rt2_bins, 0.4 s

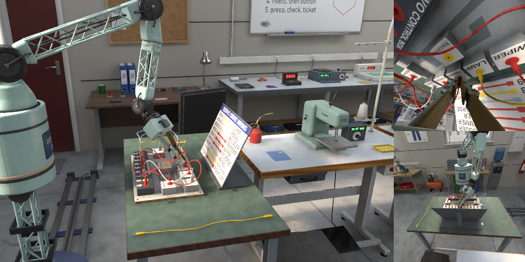R 733 -4 882, 49 -51 -70, 71 71 -2, 10. Base. Camera 489 -1459 1556, 20 92 -34, 98 -21 0

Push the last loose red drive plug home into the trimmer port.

0 128 128 128 128 128 128 226 128 128 128
